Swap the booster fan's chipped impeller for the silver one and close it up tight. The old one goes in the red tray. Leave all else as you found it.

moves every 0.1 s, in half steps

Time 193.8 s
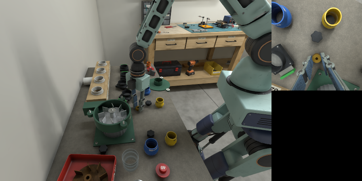C535 R501617389500600500575500434027e548474391

hold
R500496500
R500476500
R500452500500496500500
R498428499500478500500
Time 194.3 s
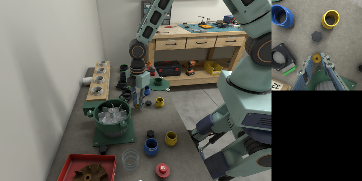C535 R501612389500600500576500435026e551470390

R497414496500456500500
R495408493500430500500
R490412488500408500500
R480418481498398499500
R470428470498398499500
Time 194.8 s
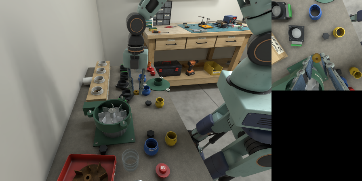C535 R498589386500600500600500498026e565461393

R457454452500398500500
R446480437500398500500
R438496431500398500500
R439500434499398502500
R440502432497398501500
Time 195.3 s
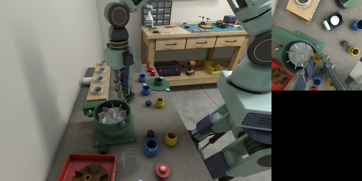C535 R484582370501600501558499582026e556469395

R445506437497398501500
R457516452499398502500
R471520468498406504500
R486514484498442504500
hold
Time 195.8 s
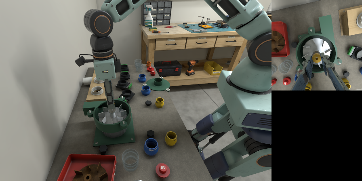C535 R474585359501600500481500598026e544480397

hold
R502500501500500500500
hold
hold
R500504500
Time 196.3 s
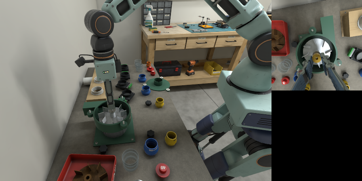C535 R474586359500600500477500597026e544480397

R500510500
R501514498
R503514499
R502510501
R500506500500508500500
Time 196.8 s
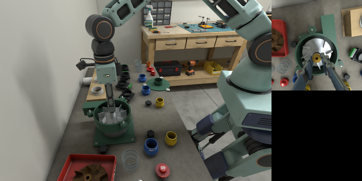C535 R474589359500600500477500597026e544481397

R500504500500546500500
R500504500500586500500
R500504500501606498500
R500504500499608497500
R500504500500610500500e504488475
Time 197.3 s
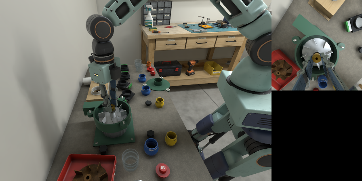C535 R474589359500600500557500582026e544477391

R500504500501610498500
R499504502501610498500
R500504500501608498500
R502504501501610498500
R502504501501610498500
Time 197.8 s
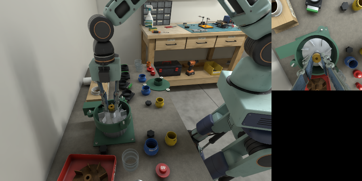C535 R474589359499600499600501494026e546474383

R502504501502608496500
R502504501502610496500
R502504501499610497500
R502504501499610497500
R502504501499608497500
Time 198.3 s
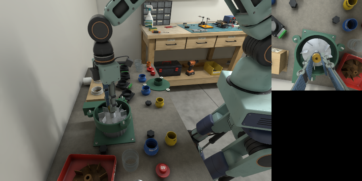C535 R474589359499600500546500411026e547471374

R502504501501608498500
R502504501501608498500
R502504501499610497500
R502504501499610497500
R502504501501610498500
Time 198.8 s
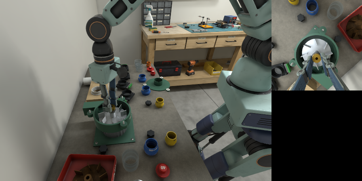C535 R474589359500600499449499414026e547471366

R503504499501608498500
R503504499501610498500
R503504499501608498500
R503504499501608498500
R502504501501608498500
